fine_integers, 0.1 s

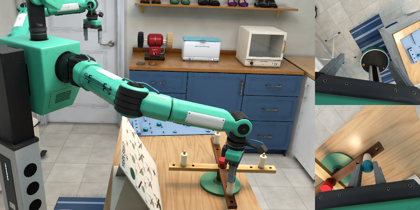R 170 -889 149, 0 0 -100, -98 -21 0, 27. L 568 252 430, 0 0 -100, 0 -100 0, 110. Base. Camera -814 -1265 818, 75 55 -37, 60 -80 4
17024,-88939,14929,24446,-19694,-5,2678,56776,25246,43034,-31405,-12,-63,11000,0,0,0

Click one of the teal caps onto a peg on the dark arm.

17029,-88974,14215,24455,-19707,-24,0,56816,25115,43090,-31389,-15,-45,11000,4,2,0
